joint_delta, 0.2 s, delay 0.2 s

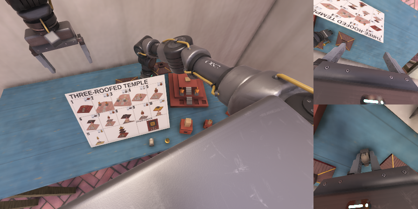R joints 72 9 -105 28 -66 7 83, 643 -249 22, 0 0 -100, -51 86 1, 23. L joints 120 2 -115 78 -74 34 161, 567 60 390, 0 0 -100, 5 100 0, 110. Torso joints 833. Base. Camera 111 -31 714, 47 -24 -85, -46 -89 0

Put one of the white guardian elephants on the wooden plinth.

R520558528612481459498494 L500499501501500500501500 B500500500
